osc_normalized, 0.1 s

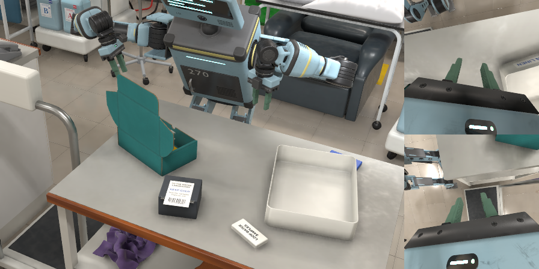R 381 -283 157, 0 38 -93, 100 1 1, 41. L 384 292 155, 0 1 -100, 45 89 1, 44. Base. Camera 2051 643 1114, -79 -27 -55, -35 93 5

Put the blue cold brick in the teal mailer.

[0.000, 0.000, 0.000, 0.000, 0.000, 0.000, 0.25, 0.000, 0.000, 0.000, 0.000, 0.000, 0.000, 0.20, 0.008, 0.008, 0.007]
